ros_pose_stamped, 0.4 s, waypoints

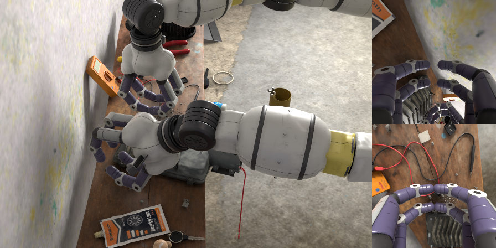R 1068 -320 20, -2 -3 -100, -81 59 0, 0, tips 29 -11 211, 29 11 211, -29 11 212, -29 -11 212. L 1241 -106 69, 58 -52 -63, 43 -46 78, 18, tips 29 21 211, 29 -22 211, -29 -22 211, -29 22 211. Camera 1302 827 1035, -21 -70 -68, -95 30 -2
right_pose: {position: {x: 1.0683, y: -0.3200, z: 0.0195}, orientation: {x: 0.453, y: -0.891, z: 0.008, w: 0.013}}
right_gripper: {position: 0.0000}
right_thumb: {thumb_x: 0.0295, thumb_y: -0.0115, thumb_z: 0.2112}
right_index: {index_x: 0.0295, index_y: 0.0109, index_z: 0.2113}
right_middle: {middle_x: -0.0295, middle_y: 0.0112, middle_z: 0.2115}
right_ring: {ring_x: -0.0295, ring_y: -0.0111, ring_z: 0.2116}
left_pose: {position: {x: 1.2406, y: -0.1060, z: 0.0689}, orientation: {x: 0.833, y: 0.346, z: 0.188, w: 0.387}}
left_gripper: {position: 0.0178}
left_thumb: {thumb_x: 0.0295, thumb_y: 0.0215, thumb_z: 0.2108}
left_index: {index_x: 0.0295, index_y: -0.0219, index_z: 0.2107}
left_middle: {middle_x: -0.0295, middle_y: -0.0221, middle_z: 0.2110}
left_ring: {ring_x: -0.0295, ring_y: 0.0218, ring_z: 0.2106}

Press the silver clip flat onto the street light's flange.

right_pose: {position: {x: 1.0689, y: -0.3191, z: 0.0104}, orientation: {x: 0.453, y: -0.892, z: 0.006, w: 0.009}}
right_gripper: {position: 0.0007}
right_thumb: {thumb_x: 0.0295, thumb_y: -0.0098, thumb_z: 0.2101}
right_index: {index_x: 0.0295, index_y: 0.0069, index_z: 0.2093}
right_middle: {middle_x: -0.0295, middle_y: 0.0073, middle_z: 0.2096}
right_ring: {ring_x: -0.0295, ring_y: -0.0072, ring_z: 0.2096}
left_pose: {position: {x: 1.2434, y: -0.1063, z: 0.0516}, orientation: {x: 0.829, y: 0.348, z: 0.194, w: 0.394}}
left_gripper: {position: 0.0177}
left_thumb: {thumb_x: 0.0295, thumb_y: 0.0215, thumb_z: 0.2099}
left_index: {index_x: 0.0295, index_y: -0.0224, index_z: 0.2108}
left_middle: {middle_x: -0.0295, middle_y: -0.0217, middle_z: 0.2108}
left_ring: {ring_x: -0.0295, ring_y: 0.0223, ring_z: 0.2107}
